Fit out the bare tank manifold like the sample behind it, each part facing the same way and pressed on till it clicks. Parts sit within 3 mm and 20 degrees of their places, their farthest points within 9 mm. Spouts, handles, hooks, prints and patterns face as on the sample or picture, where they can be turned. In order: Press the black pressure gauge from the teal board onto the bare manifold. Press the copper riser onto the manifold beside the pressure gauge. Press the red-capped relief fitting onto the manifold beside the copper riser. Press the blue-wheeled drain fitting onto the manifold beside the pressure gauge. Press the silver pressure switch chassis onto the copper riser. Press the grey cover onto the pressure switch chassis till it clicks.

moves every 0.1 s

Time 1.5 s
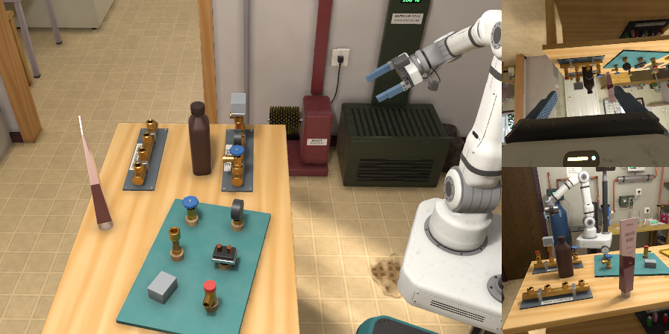C540 R594697575415553492506496400110e645619499

hold
B501500505
B505500518
R499500500 B509500538
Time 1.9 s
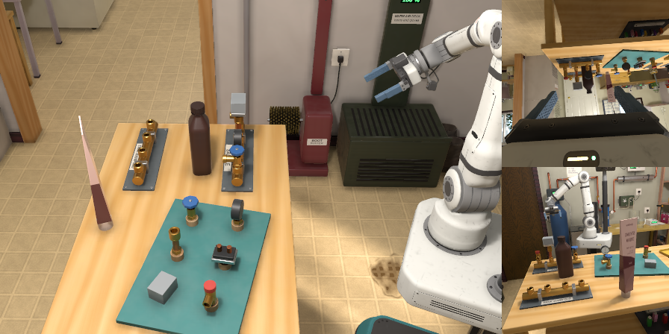C540 R591697574415553491508496400110e644619499

B512500558
B515500575
R500500499 B517501587
B517501593
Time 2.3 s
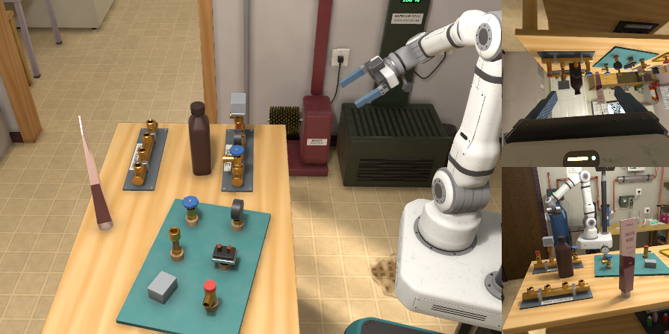C540 R572697565418553479523496403110e636619499

B514500590
B512501579
B510503561
B504502541
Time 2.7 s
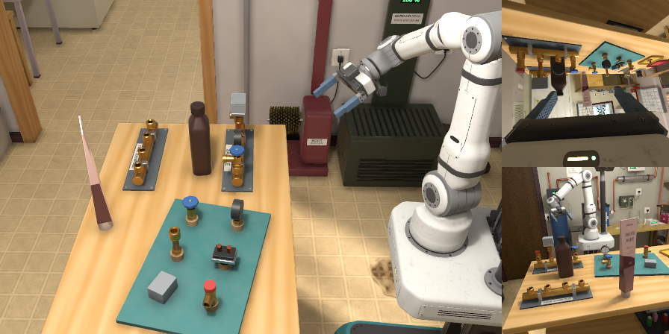C540 R556697553422553466537496407110e630619497

R503499502 B505502524
B514504512
R497501499 B526503505
B536502499
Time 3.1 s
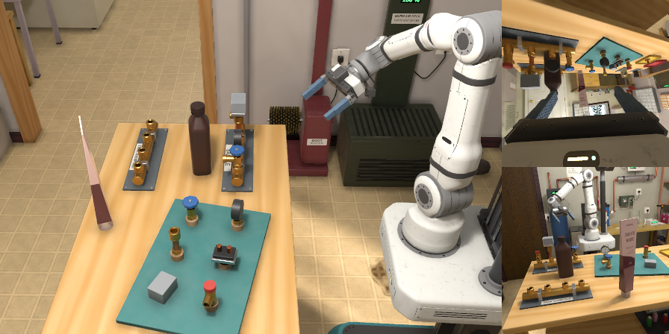C540 R547697550423553464541496409110e623619497

B543501496
B545501496
B545500495
B542500495
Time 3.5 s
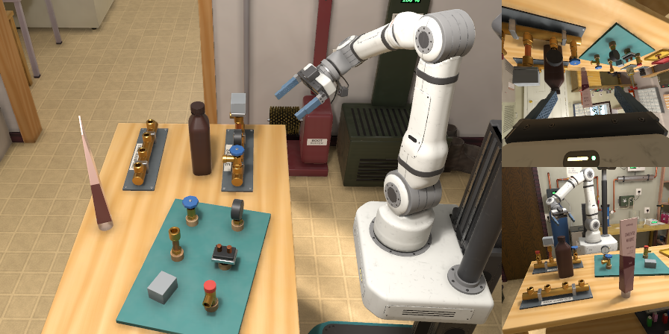C540 R530697551423553463541496409110e605619498

B535500495
B525500495
R502499500 B513500495
hold
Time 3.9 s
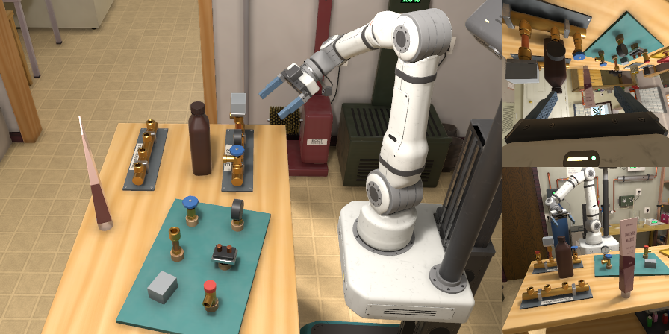C540 R519697552423553463541496409110e594619498

hold
hold
hold
hold
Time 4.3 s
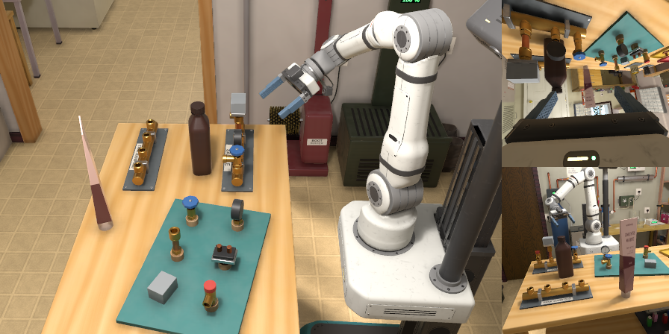C540 R519697552423553464541496409110e594619498

hold
R499502495501498498460 B500500500
R497505489503496495460
R494508482505493491460
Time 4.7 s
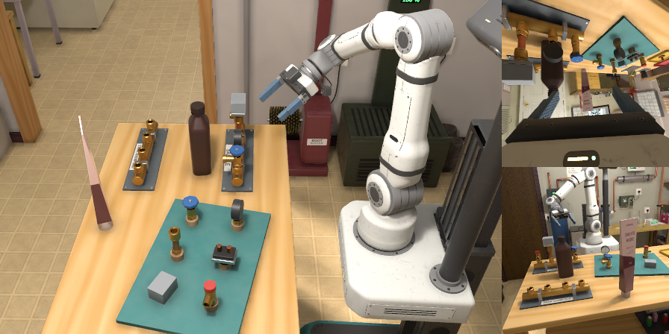C540 R518698549427557462544496410098e594619497

R493511476507490488460
R492512474508489487460
R492513474509489487460
R493512474510489487467
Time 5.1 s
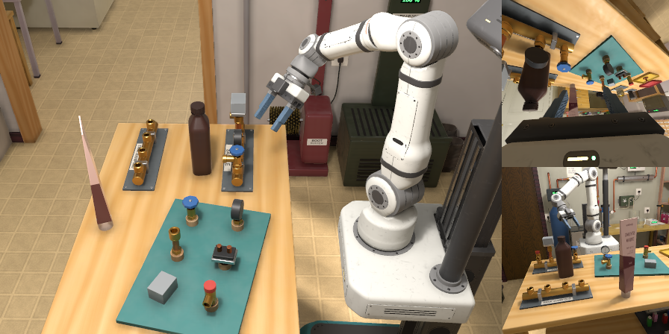C540 R515704538446574460557497418062e595618494

R493512474510489487500
R492512474510489488500
R492512475511489489500
R492511475511489489500
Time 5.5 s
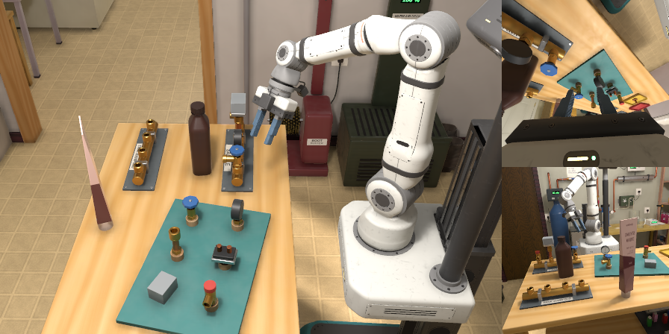C540 R511709527467588466570498428043e596618492

R492510475512489489500
R492511476512489490500
R492511476512489491500
R491511476513490491500
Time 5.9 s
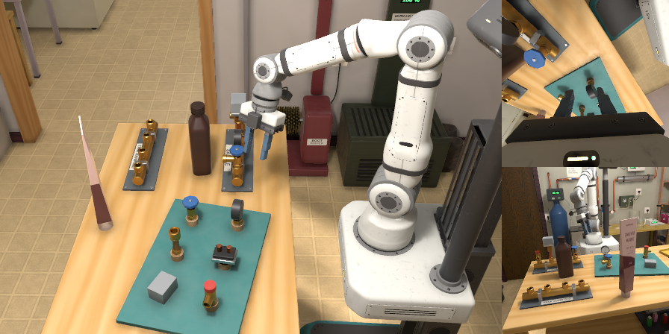C540 R508714516486597479580499440043e594618493

R491510476513490491500
R491510477513489492500
R491510477513489493500
R490509477514489493500
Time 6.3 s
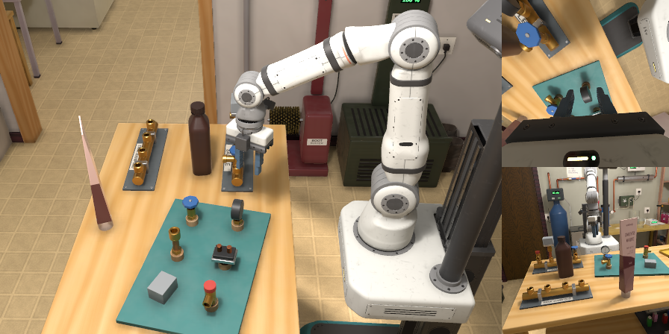C540 R503718506499600498589499453043e588619493

R490509477514489493500
R489509477514490494500
R489509477515490495500
R490509478515489496500
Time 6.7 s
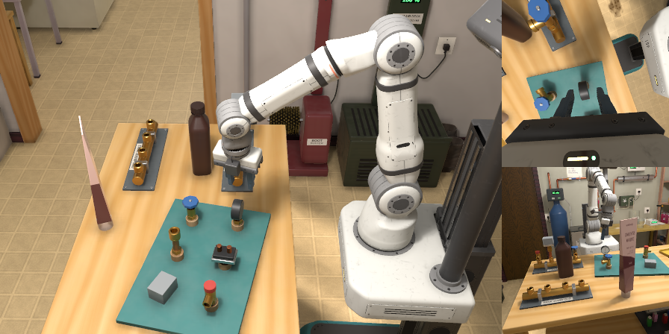C540 R499721497507598518594500466043e578620491

R490508479514490496500
R491506483511492497500
R494504488507495499500
R497501495503497500500
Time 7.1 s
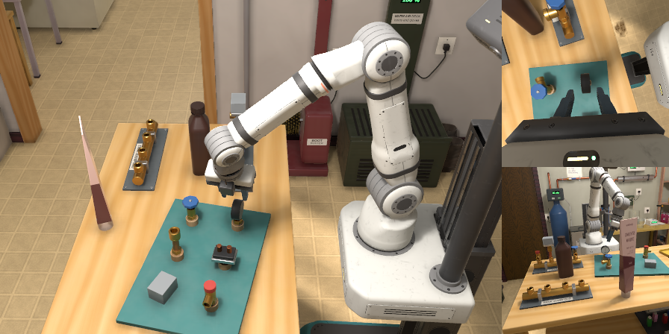C540 R496724490508594535597500477043e570622486

R500500499501499500500
hold
hold
R501508502
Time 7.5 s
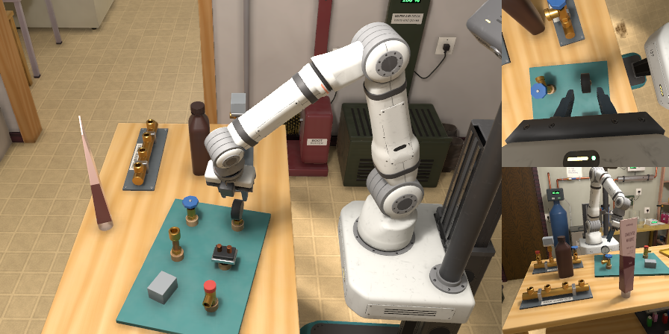C540 R495725490507593535598501478043e570622486

R501516504
R501524506
R502527507
R503528508
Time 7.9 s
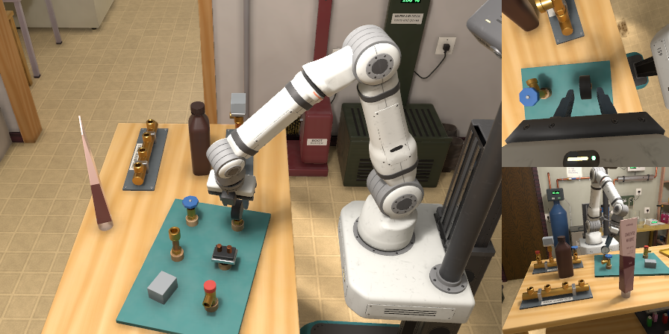C540 R496735492507593535598500478043e566623485

R503526509
R502522508
R502517507
R501510504
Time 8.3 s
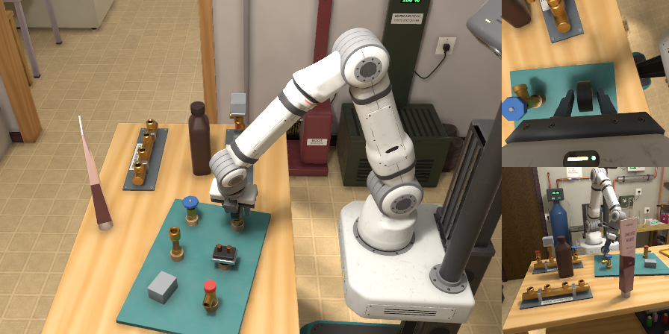C540 R497744495507593535598500478043e561625486

hold
hold
R500499500500500499460
R500499500500500499460
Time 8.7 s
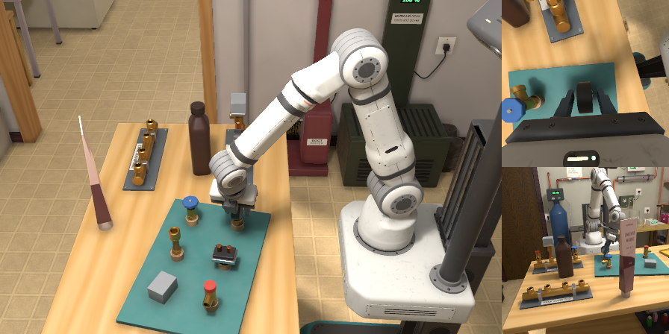C540 R497744496508593535598500478043e560625486

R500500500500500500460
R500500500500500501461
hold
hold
